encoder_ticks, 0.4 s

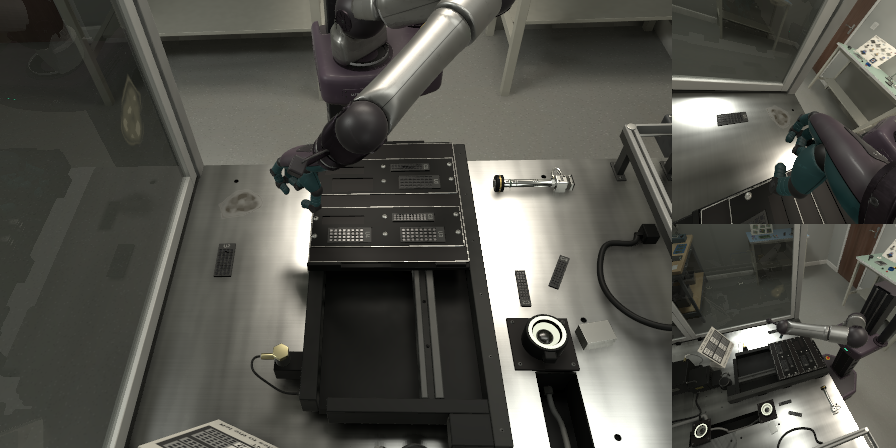R joints -36 62 -77 88 22 75 107, 497 -184 969, 13 -15 -98, -77 -63 0, 21, tips 17 22 107, 17 72 108, 7 44 74, -10 40 66, -22 39 59. Torso joints 654. Base. Camera 1159 -148 1706, -63 3 -78, 12 99 -6
1644,2750,1173,3051,2293,2901,3265,21,17,22,107,17,72,108,7,44,74,-10,40,66,-22,39,59,654,0,0,2048

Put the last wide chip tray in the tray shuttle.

1804,2684,1278,3101,2272,2556,2930,21,17,22,107,17,72,108,7,44,74,-10,40,66,-21,39,59,654,0,0,2048
